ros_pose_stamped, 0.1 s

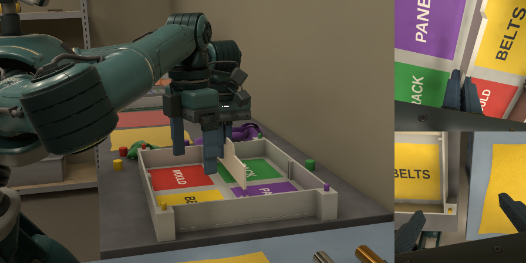R 344 -277 155, 1 0 -100, 27 -96 0, 110. L 447 -81 96, 0 1 -100, -100 0 0, 3. Base. Camera 208 -1035 401, 18 95 -25, 98 -20 -4
right_pose: {position: {x: 0.3443, y: -0.2772, z: 0.1550}, orientation: {x: 0.991, y: 0.136, z: 0.004, w: 0.000}}
right_gripper: {position: 0.1100}
left_pose: {position: {x: 0.4465, y: -0.0815, z: 0.0964}, orientation: {x: -0.708, y: 0.706, z: 0.002, w: 0.003}}
left_gripper: {position: 0.0033}
base: {forward: 0.0000, left: 0.0000, turn_left: 0.000}

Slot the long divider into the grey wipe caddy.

right_pose: {position: {x: 0.3442, y: -0.2773, z: 0.1552}, orientation: {x: 0.991, y: 0.136, z: 0.004, w: 0.000}}
left_pose: {position: {x: 0.4457, y: -0.0812, z: 0.0920}, orientation: {x: -0.708, y: 0.706, z: 0.003, w: 0.003}}
left_gripper: {position: 0.0000}
base: {forward: 0.0000, left: -0.0001, turn_left: 0.000}
